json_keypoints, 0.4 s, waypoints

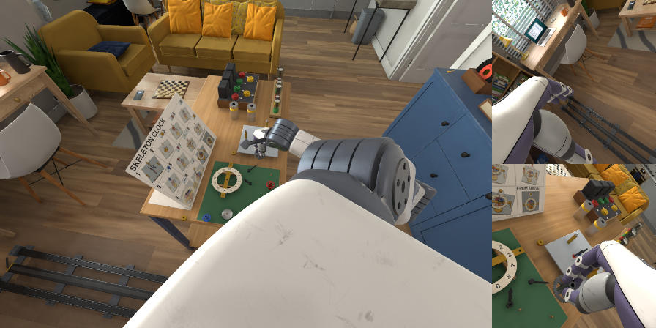R 342 -456 188, 1 -1 -100, 82 -57 1, 3, tips 15 36 124, 24 53 125, 6 54 125, -10 42 57, -22 41 52. L 539 151 523, 0 0 -100, -100 0 0, 96, tips 15 12 123, 21 -106 124, 4 -106 125, -13 -107 122, -28 -104 102. Base. Head -52 55. Camera 95 -57 767, 36 -45 -82, -78 -62 0
{"right": {"points": [340.4, -455.5, 308.3, 332.2, -449.8, 188.2, 351.2, -463.0, 188.5], "thumb": [15.3, 35.7, 124.2], "index": [24.4, 53.1, 125.2], "middle": [6.3, 54.4, 124.8], "ring": [-10.0, 41.9, 57.5], "little": [-21.9, 41.1, 52.0]}, "left": {"points": [539.3, 150.8, 643.0, 481.4, 150.7, 523.0, 597.4, 150.8, 523.0], "thumb": [15.1, 12.0, 123.1], "index": [21.1, -105.6, 124.2], "middle": [4.0, -106.2, 125.3], "ring": [-12.5, -106.9, 121.5], "little": [-28.1, -104.4, 102.2]}, "base": [0.0, 0.0, 0.000], "head": [-0.901, 0.959]}

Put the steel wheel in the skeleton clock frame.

{"right": {"points": [414.5, -585.3, 303.9, 409.6, -579.8, 183.7, 422.6, -595.0, 184.2], "thumb": [16.8, 43.4, 122.1], "index": [23.1, 48.6, 123.5], "middle": [6.1, 50.9, 123.1], "ring": [-10.4, 41.4, 58.1], "little": [-21.5, 41.1, 51.9]}, "left": {"points": [539.5, 150.9, 642.6, 481.4, 150.9, 522.7, 597.4, 150.9, 522.6]}}
